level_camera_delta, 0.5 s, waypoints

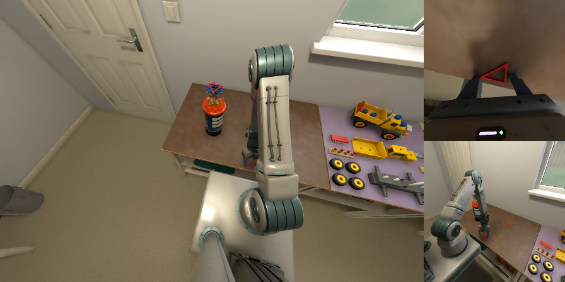R 233 783 286, 11 92 -38, 96 0 27, 73. Base. Camera 1538, 0 87 49, 100 0 0

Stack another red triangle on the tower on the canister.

R500500501500500500477 B500500500
